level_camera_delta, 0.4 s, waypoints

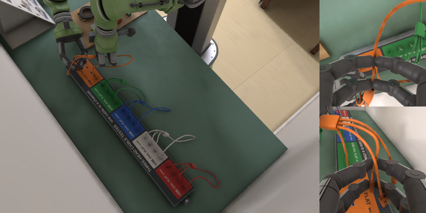R -230 892 489, 31 37 -88, -92 -13 -38, 0, tips 18 -4 146, 18 9 146, -18 8 147, -18 -11 147. L -133 841 493, -15 99 -4, 27 0 -96, 0, tips 18 8 132, 18 -5 132, -18 -7 132, -18 7 132. Base. Camera 980, 6 93 36, 100 -6 0

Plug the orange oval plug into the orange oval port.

R524505501504480495500t500514493i500480490m500477488r500522489 L524505484500533500500t500492495i500512492m500512492r500488493 B500500500
